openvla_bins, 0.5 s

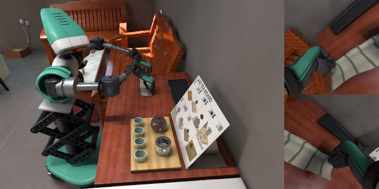R 52 -43 1455, 3 83 56, 100 -6 2, 0, tips 16 40 123, 18 55 126, 3 53 125, -12 48 122, -28 49 109. L 41 -160 1636, 5 84 55, -100 6 -1, 0, tips 18 -42 123, 21 -55 127, 3 -47 124, -12 -47 122, -28 -49 109. Base. Camera 803, -4 -84 -55

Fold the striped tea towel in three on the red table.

138 137 133 128 128 128 0 128 128 128 128 128 128 128 128 128 128 128 128 128 128 128 138 136 133 128 128 128 0 128 128 128 128 128 128 128 128 128 128 128 128 128 128 128 128 128 128
